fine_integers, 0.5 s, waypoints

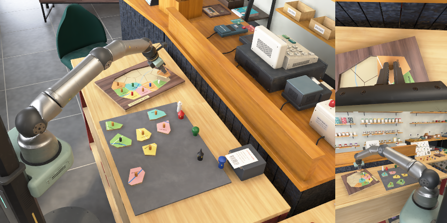R 846 -113 73, 44 -25 -86, -49 -87 0, 10. Base. Camera -535 -923 1134, 66 37 -65, 50 -87 1
84627,-11251,7317,28151,-7293,7703,1028,0,0,0

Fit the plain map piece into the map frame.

85150,-11038,6497,28269,-6997,7721,25,-7,-18,0
